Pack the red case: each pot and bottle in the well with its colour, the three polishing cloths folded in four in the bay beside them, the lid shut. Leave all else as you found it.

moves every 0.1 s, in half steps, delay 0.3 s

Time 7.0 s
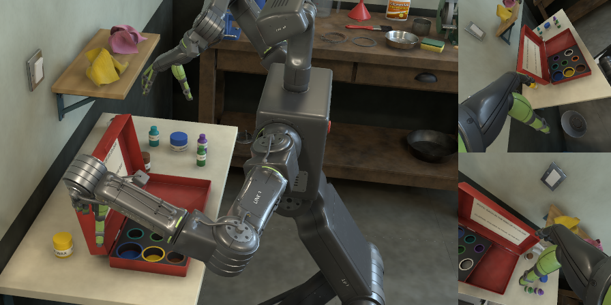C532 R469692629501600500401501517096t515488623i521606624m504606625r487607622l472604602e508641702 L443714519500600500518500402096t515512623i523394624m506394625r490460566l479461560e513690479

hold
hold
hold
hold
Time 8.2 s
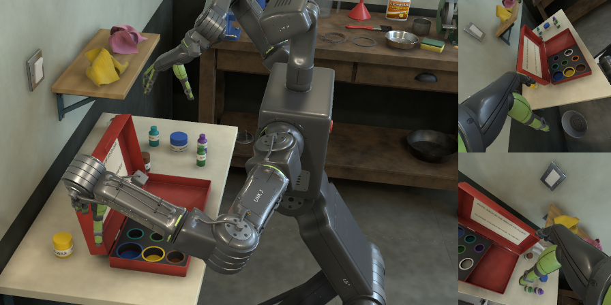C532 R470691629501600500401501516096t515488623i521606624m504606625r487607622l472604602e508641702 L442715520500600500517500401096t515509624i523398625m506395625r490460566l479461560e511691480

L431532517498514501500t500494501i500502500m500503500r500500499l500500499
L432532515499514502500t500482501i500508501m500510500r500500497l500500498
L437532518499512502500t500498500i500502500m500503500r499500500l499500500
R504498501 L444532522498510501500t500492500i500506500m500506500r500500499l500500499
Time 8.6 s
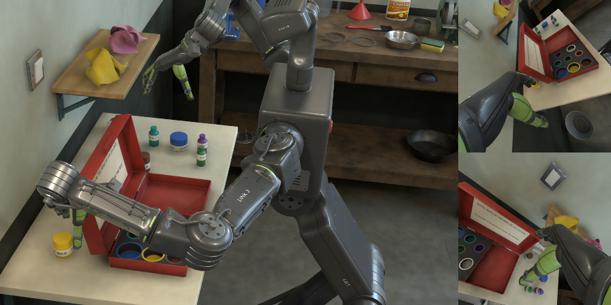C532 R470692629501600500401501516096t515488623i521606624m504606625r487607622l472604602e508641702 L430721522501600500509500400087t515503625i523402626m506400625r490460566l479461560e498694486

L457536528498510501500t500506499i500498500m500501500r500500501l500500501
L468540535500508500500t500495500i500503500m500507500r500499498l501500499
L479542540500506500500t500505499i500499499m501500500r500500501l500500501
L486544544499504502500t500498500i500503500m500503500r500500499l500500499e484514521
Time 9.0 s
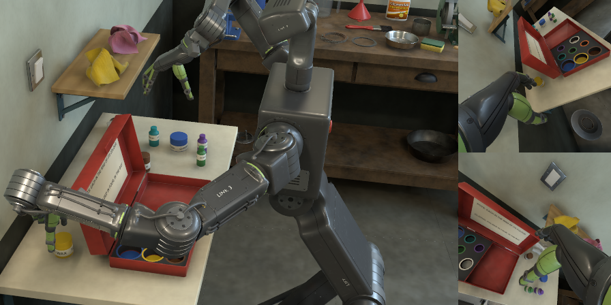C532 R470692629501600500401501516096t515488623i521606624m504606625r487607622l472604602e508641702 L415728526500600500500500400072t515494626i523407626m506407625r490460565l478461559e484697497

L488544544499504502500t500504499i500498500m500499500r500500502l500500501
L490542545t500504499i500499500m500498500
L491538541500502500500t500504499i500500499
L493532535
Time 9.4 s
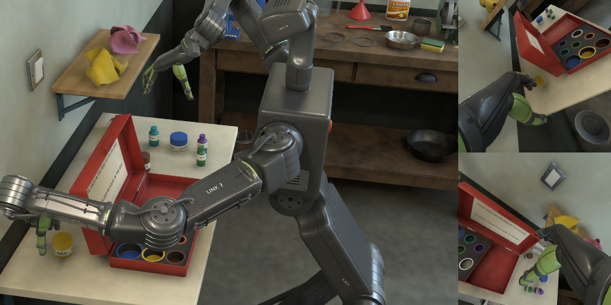C532 R470692629501600500401501516096t515488623i521606624m504606625r487607622l472604602e508641701 L410738534500600500495500400071t515495625i523409626m506410625r490460565l479461559e478700504

L495522526499502502500
L500514516
L502504509
hold
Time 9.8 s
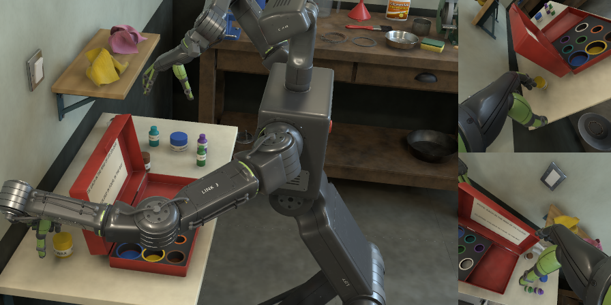C532 R470691629501600500401501516096t515488623i521606624m504606625r487607622l472604602e508641701 L407746541500600500493500400075t515498624i523409625m506409625r490460566l479461559e475703508

hold
L502500509
L502504515500502500500t500499500m500501500
L503508528
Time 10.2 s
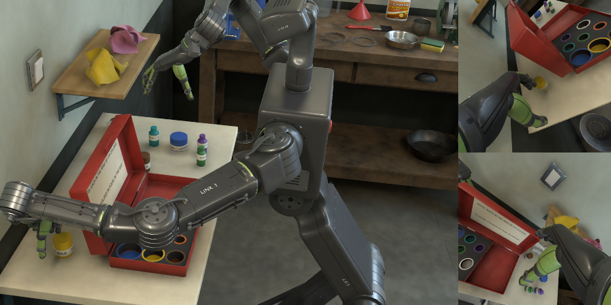C532 R470692629501600500401501516096t515488623i521606624m504606625r487607622l472604602e508641701 L406749544500600500492500400075t515498624i523409625m506408625r490460566l479461559e474704509

L502512538500502500500i500501500
L504516547500504500500
L504518553500504500500t500499500
L503518557500504500500
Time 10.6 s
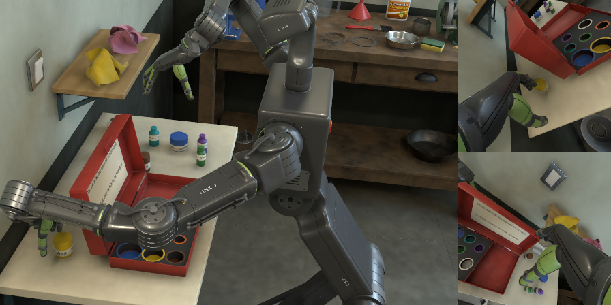C532 R470692629501600500401501516096t515488623i521606624m504606625r487607622l472604602e508641701 L406750547500600500491500400074t515498624i523409625m506409625r490460566l479461559e474705510

L504520555500504500500
L503522549e490508522
L506524541500502500500e493508519
L504522532e493508517
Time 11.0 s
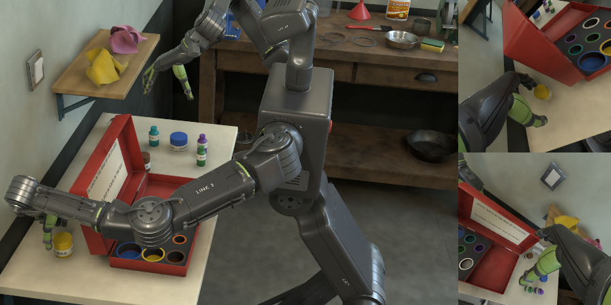C532 R470692629501600500401501516096t515488623i521606624m504606625r487607622l472604602e508641701 L406755559500600500488500401073t515497624i523410625m506409625r490460566l479461559e472708515

L506524524
L504524516
L503524511
L503522505
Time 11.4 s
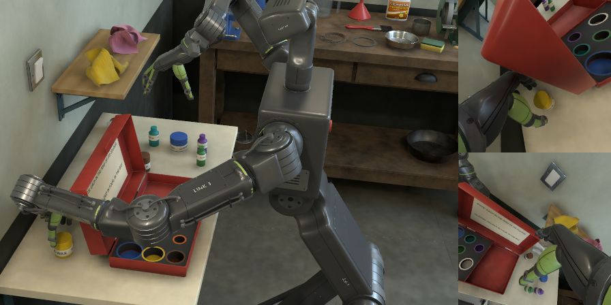C532 R470692629501600500401501516096t515488623i521606624m504606625r487607622l472604602e508641701 L407761567500600500487500401073t515497624i523410625m506409625r490460566l479461559e470710518

L503518503
L502512501
L502506501
L504502501
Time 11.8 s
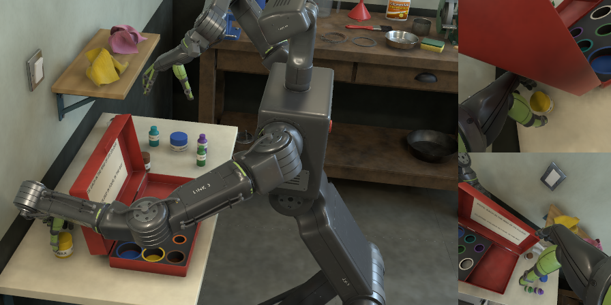C532 R470692629501600500401501516096t515488623i521606624m504606625r487607622l472604602e508641701 L407766569501600500487500401073t515497624i523410625m506409625r490460566l479461559e470713520

hold
hold
hold
Lt500488500i500514500m500512500
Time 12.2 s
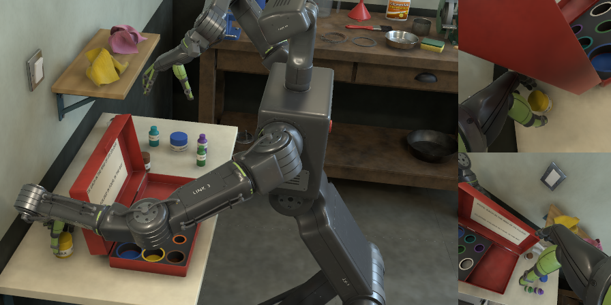C532 R470692629501600500401501516096t515488623i521606624m504606625r487607622l472604602e508641701 L407768569500600500487500401073t515497624i523410625m506409625r490460566l479461559e470714520

hold
Lt500489500i500512500m500512500
Lt500490500i500510500m500512500
Lt500491500i500504500m500505500
Lt500503500i500499500m500502500
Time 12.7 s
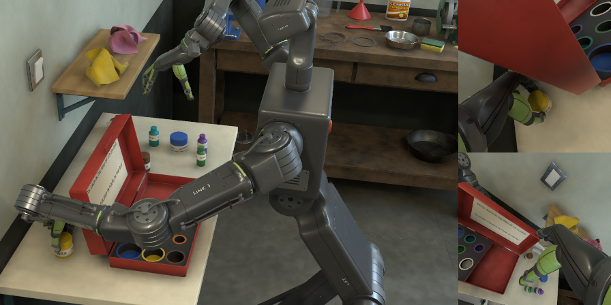C532 R470692629501600500401501516096t515488623i521606624m504606625r487607622l472604602e508641701 L407768569500600500487500401051t515487624i523422625m506420625r490460566l479461559e470714520

Lt501495499i500502500m500502499r500500499
Lt501489498i499507499m500506498r500500497l500500497
Lt501482497i499509499m500508498l501500497
Lr500500497
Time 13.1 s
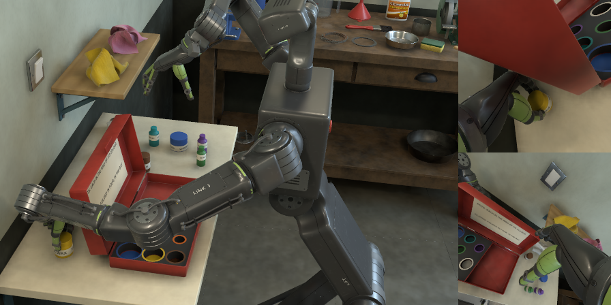C532 R470692629501600500401501516096t515488623i521606624m504606625r487607622l472604602e508641701 L407768569500600500487500401045t515485625i524425625m506425626r490460566l479461559e470714520

Lt501482496i499510498m500510497r500500497l501499498
Lt501482497l501499498
Lr500500497l500500498
Ll500500498
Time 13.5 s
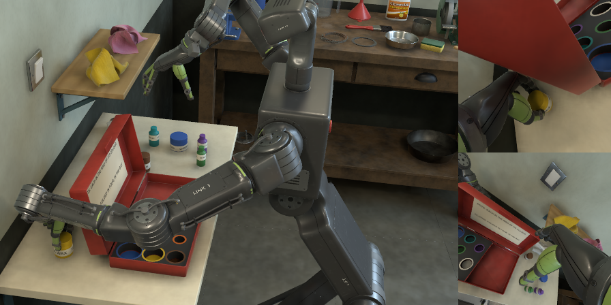C532 R470692629501600500401501516096t515488623i521606624m504606625r487607622l472604602e508641701 L407768569500600500487500401042t515483624i524426626m506427625r490460563l479461556e470714520

Lr500499497l500500498
L501494502
L502490501r500499498l500499498
L500484500
L501478498m500509498r499499498
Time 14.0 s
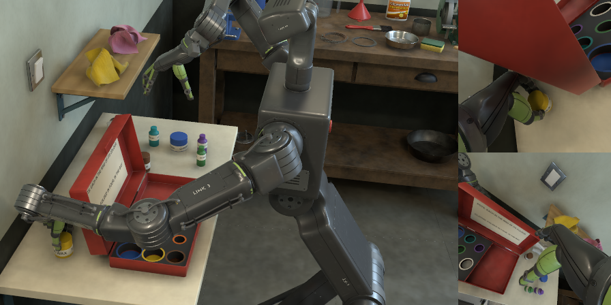C532 R470692629501600500401501516096t515488623i521606624m504606625r487607622l472604602e508641701 L407768569500600500487500401041t515483624i524427625m506427625r490460559l479460553e470714520

L500472494
L500468485500502500500
L496468476500504500500
L495474464500506500500
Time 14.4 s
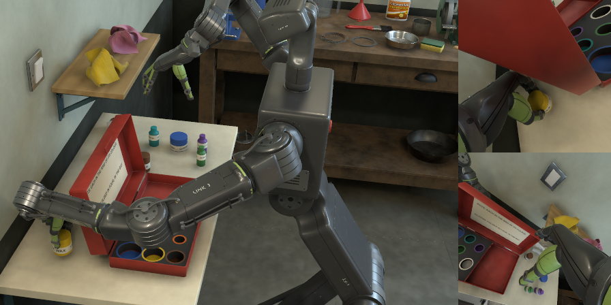C532 R470692629501600500401501516096t515488623i521606624m504606625r487607622l472604602e508641701 L407765568500600500487500401041t515483624i524427625m506427625r490458556l478459551e470713520

L494478453499508502500
L495480443499508502500
L494482438500508500500
L494484436500510500500
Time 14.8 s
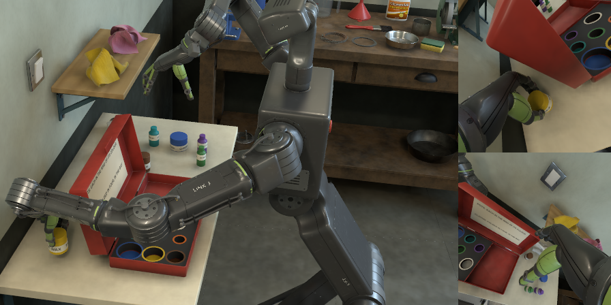C532 R470692629501600500401501516096t515488623i521606624m504606625r487607622l472604602e508641701 L406760563500600500484500401041t515483624i524427625m506427626r490458556l478459551e470710519

L493484442498510499500
L495486451498508499500
L497488464500506500500
L500492475499504502500
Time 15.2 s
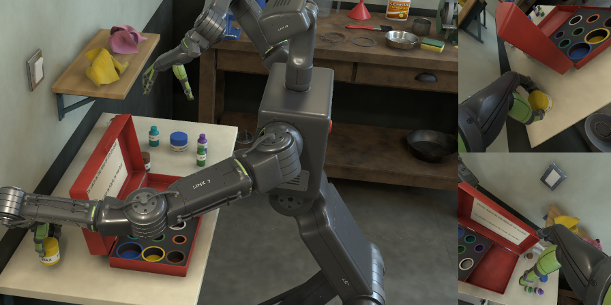C532 R470692629501600500401501516096t515488623i521606624m504606625r487607622l472604602e508641701 L403757548500600501477501403041t515483624i524427625m506427626r490458556l478459551e468706520

L502492486
L503494495498502499500
hold
hold
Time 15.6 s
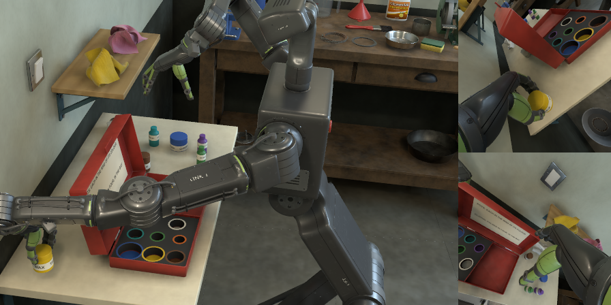C532 R470692629501600500401501516096t515488623i521606624m504606625r487607622l472604602e508641701 L402755541499600501473500404041t515483624i524427625m506427626r490458556l478459551e465702524

hold
L513496499499498502500
L524494496500494500500
L542492491500492500500e545520419
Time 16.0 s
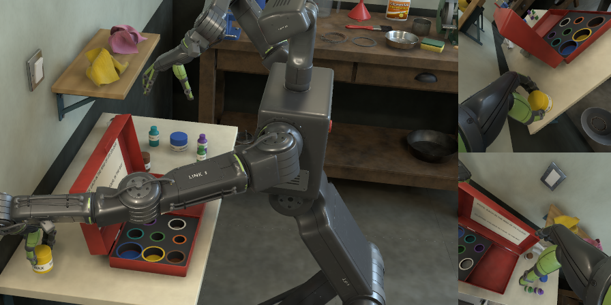C532 R470692629501600500401501516096t515488623i521606624m504606625r487607622l472604602e508641701 L402755540500600500472500404041t515483624i524427625m506427626r490458556l478459551e465701526

L555490488500490500500e559516410
L573490484500486500500e572514403
L581488485502484501500e581506408
L587488486500484500500
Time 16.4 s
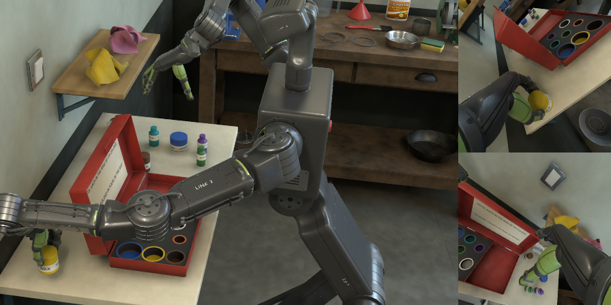C532 R470692629501600500401501516096t515488623i521606624m504606625r487607622l472604602e508641701 L408754539500600499476499403041t515483624i524427625m506427626r490458556l478459551e470704515

L586488490500484500500
L585492498502486501500
L583492508502486501500
L582494518501486498500
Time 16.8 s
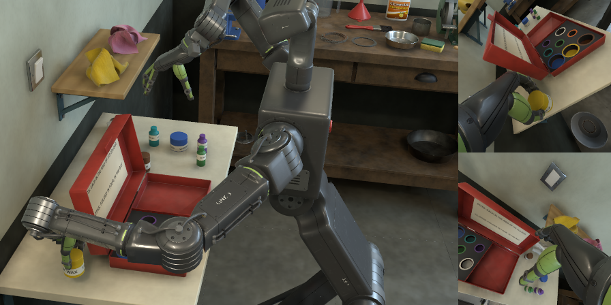C532 R470691629501600500401501516096t515488623i521606624m504606625r487607622l472604602e508640701 L424752535499600499488499401041t515483624i524427625m506427626r490458556l478459551e488706495

L583496529501486498500
L582496535501486498500
L577498537500486500500
L568500541502488501500
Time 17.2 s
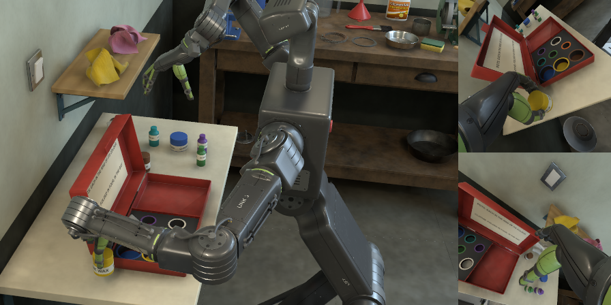C532 R470692629501600500401501516096t515488623i521606624m504606625r487607622l472604602e508641702 L442752537500600499499499400041t515483624i524427625m506427626r490458556l478459551e504701483

L558502545502490501500
L545504549500494500500
L533506553500496500500
L527508555502496499500
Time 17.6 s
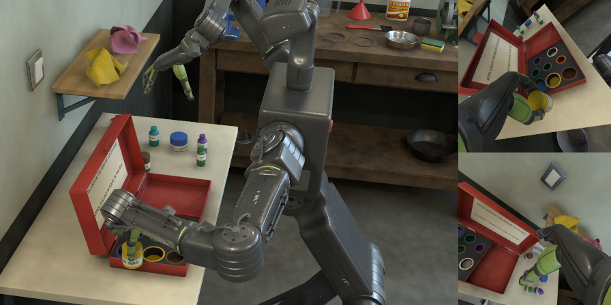C532 R470691629501600500401501516096t515488623i521606624m504606625r487607622l472604602e508641702 L457752545500600499509499400041t515483624i524427625m506427626r490458556l478459551e516694478

L523510554
L520512547500498500500
L517512538
L512512526
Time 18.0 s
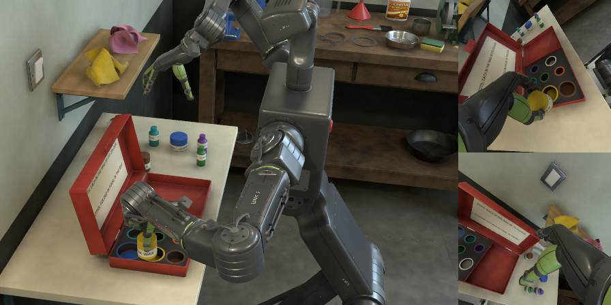C532 R470692629501600500401501516096t515488623i521606624m504606625r487607622l472604602e508641702 L463753555500600500512500401041t515483624i524427625m506427626r490458556l478459551e516694478

L508510517
L504508507
L503506503
L502502501500498500500
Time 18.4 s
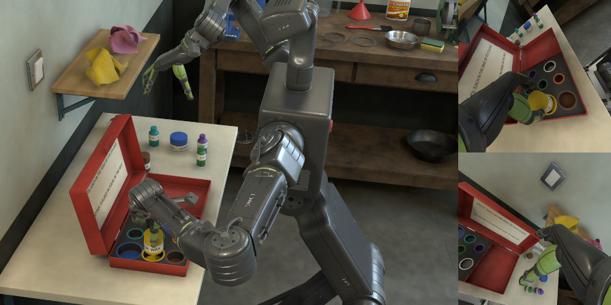C532 R470692629501600500401501516096t515488623i521606624m504606625r487607622l472604602e508641701 L467757563500600500513499401041t515483624i524427625m506427626r490458556l478459551e512698480

hold
hold
hold
L501498502
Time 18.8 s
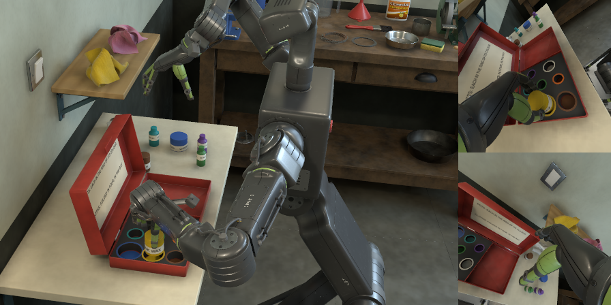C532 R470692629501600500401501516096t515488623i521606624m504606625r487607622l472604602e508641701 L467758563500600500514500401041t515483624i524427625m506427626r490458556l478459551e512699480

L502500501
L502502501
L500504500
L500506500
L502508501
L502510501
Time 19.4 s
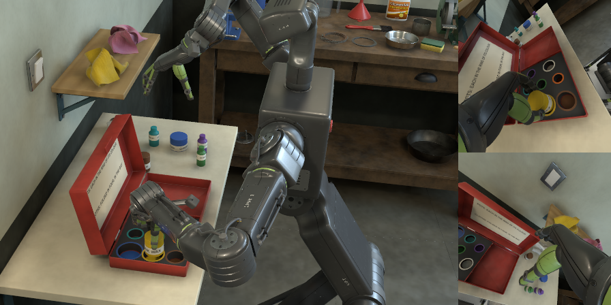C532 R470692629501600500401501516096t515488623i521606624m504606625r487607622l472604602e508641701 L467759563500600500514500401041t515483624i524427625m506427626r490458556l478459551e512699480

L502512501
L502512501
L501512502
L501512502
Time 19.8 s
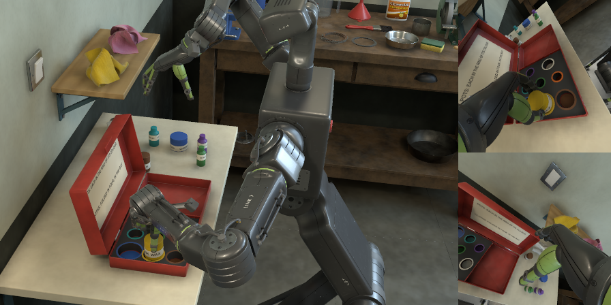C532 R470692629501600500401501516096t515488623i521606624m504606625r487607622l472604602e508641701 L467761563500600500514500401041t515483624i524427625m506427626r490458556l478459551e512700480

L502512501
L502510501
L504508501
L503506503
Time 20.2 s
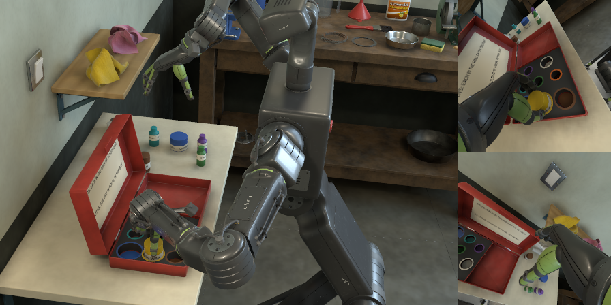C532 R470692629501600500401501516096t515488623i521606624m504606625r487607622l472604602e508641701 L467765563500600500514500401041t515483624i524427625m506427626r490458556l478459551e511701480

hold
L502500501
L502498501
hold
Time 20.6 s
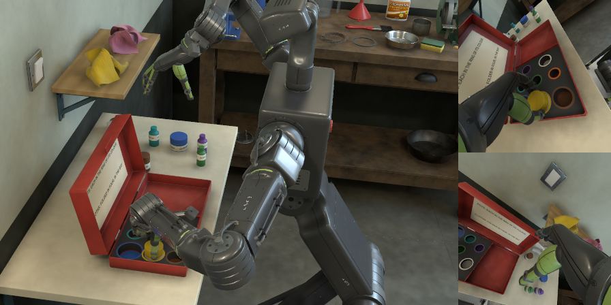C532 R470692629501600500401501516096t515488623i521606624m504606625r487607622l472604602e508641701 L467767563500600500514500401041t515483624i524427625m506427626r490458556l478459551e511702481

hold
Lt500491499i500505500m500505499
Lt499500500i500501500m500501500
Lt500502500i500498500m500498500
Lt500504500i500496500m500496500
Lt500509500i500489500m500488500r500501502l500501502
Li500490500r501503503l501502503
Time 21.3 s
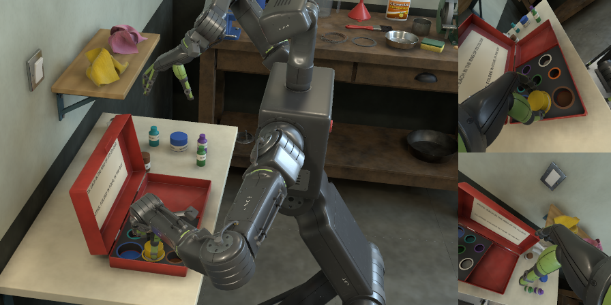C532 R470692629501600500401501516096t515488623i521606624m504606625r487607622l472604602e508641701 L467767563500600500514500401043t515484625i524426626m507427626r490458556l478459551e511702481

Lt500504500r500501506l500501505
Lr500500504
Lt500499500r500500503l500500502
Lr500500502l501500502
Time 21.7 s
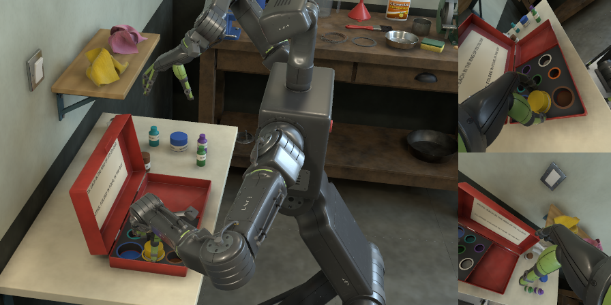C532 R470692629501600500401501516096t515488623i521606624m504606625r487607622l472604602e508641701 L467767563500600500514500401061t515492625i524417626m507416626r490460558l478460553e511702481

Lr500500502
Lr500500502l500500502
Lr500500502l500500502
L502496501r500500502
L502490501
L501482502
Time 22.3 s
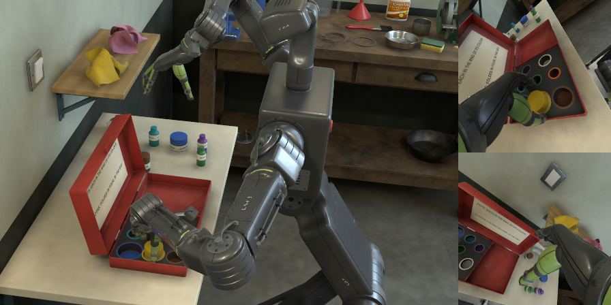C532 R470692629501600500401501516096t515488623i521606624m504606625r487607622l472604602e508641701 L467767563500600500514500401063t515492625i524415626m507414626r490460564l478461558e511702481

L501474502
L502466499
L503460490
L499458479
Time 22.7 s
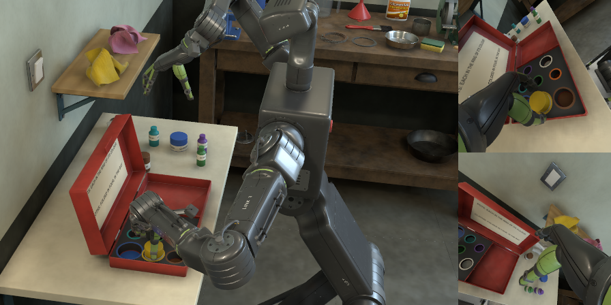C532 R470692629501600500401501516096t515488623i521606624m504606625r487607622l472604602e508641701 L467765563500600500514500401063t515492625i524415626m507414626r490460566l478461560e511701480

L498458462
L496460447499498502500
L495462434
L493462426500498500500
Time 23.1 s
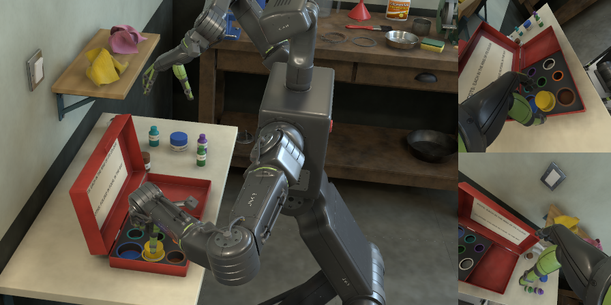C532 R470692629501600500401501516096t515488623i521606624m504606625r487607622l472604602e508641701 L466757560500600500514500401063t515492625i524415626m507414626r490460566l478461560e514697479

L492462421e544464491
L492464421500498500500e541474494
L494464424500496500500
L495466428
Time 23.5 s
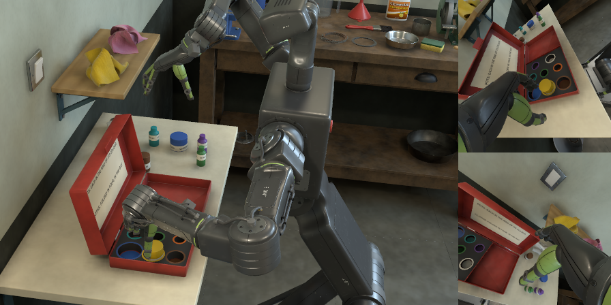C532 R470691629501600500401501516096t515488623i521606624m504606625r487607622l472604602e508641701 L465750547499600500515500401063t515492625i524415626m507414626r490460566l478461560e523688476

L494470436498498499500
L497476451
L498482468
L500488484
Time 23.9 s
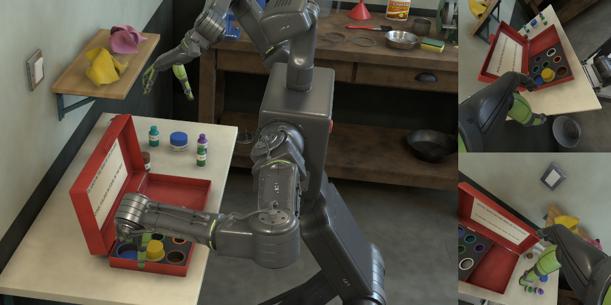C532 R470691629501600500401501516096t515488623i521606624m504606625r487607622l472604602e508641702 L463742528499600500517501401063t515492625i524415626m507414626r490460566l478461560e531682476

L502494494500498500500
hold
hold
hold
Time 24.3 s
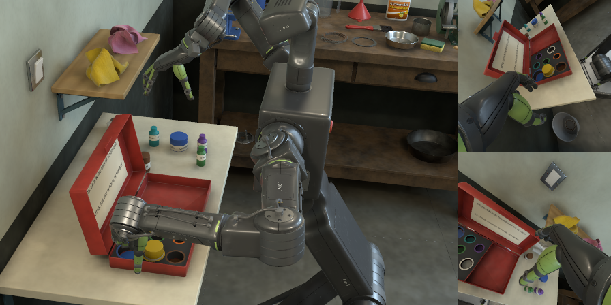C532 R470692629501600500401501516096t515488623i521606624m504606625r487607622l472604602e508641702 L462739522500600500517500402063t515492625i524415626m507414626r490460566l478461560e533681476

hold
hold
L501498502
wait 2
L501498502
Rr500499500
Ri501500500m501500500r500480501l501492504
Ri502500500m502500500r501448487l503463506 L502498501
Ri502500500r502438457l507439486
Rr502461448l506448460
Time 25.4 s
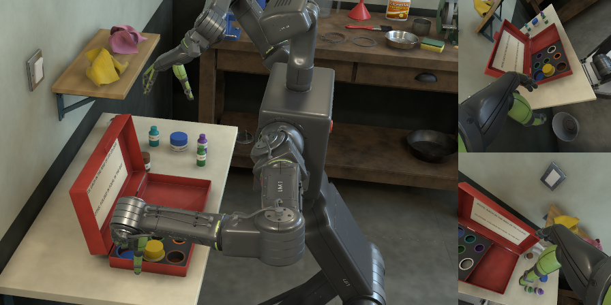C532 R470692629501600500401501516096t515488623i521606624m504606625r487607622l472604602e508641702 L462739522500600500518500402063t515492625i524415626m507414626r490460566l478461560e534681476

Rr502488463l504475456
Rr501499488l500497472
Rr500500498l500500492
R503500503t500501500i500499500m500499500r500500498l501500498
